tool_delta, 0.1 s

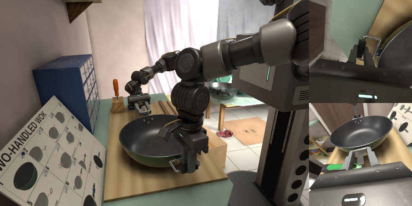R -64 371 836, 34 29 -90, -94 0 -35, 38. L 81 371 445, 0 100 0, -35 0 94, 19. Base. Camera 475, -2 36 93, 100 5 0

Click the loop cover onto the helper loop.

R500500505500500500490 L500500500500500500481 B500500500
